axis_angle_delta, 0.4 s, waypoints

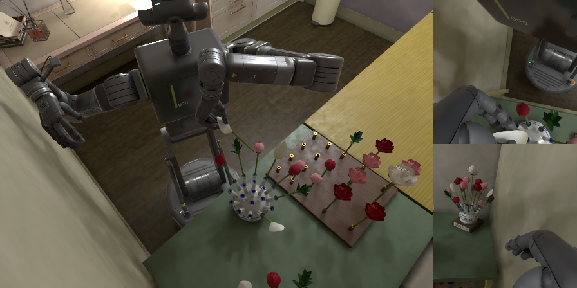R 94 -377 419, 26 44 -86, 96 -10 25, 96, tips 15 -12 123, 21 106 124, 4 106 125, -13 107 122, -28 104 102. L 234 38 410, 29 48 -83, 30 77 56, 5, tips 15 -35 124, 24 -53 125, 6 -58 125, -10 -43 56, -22 -42 51. Base. Camera 734 -155 1092, -53 18 -83, 37 93 -3

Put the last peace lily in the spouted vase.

right position: 0.0 0.1 0.0; rotation: -0.94 0.00 0.34 0.1
left position: 4.0 -10.9 -11.4; rotation: 0.35 -0.74 0.58 2.2; gripper: 0.0; thumb: 0.1 -0.7 -0.2; index: -0.1 0.3 -0.1; middle: 0.1 0.3 -0.1; ring: 0.0 0.0 0.0; little: 0.0 0.0 0.1
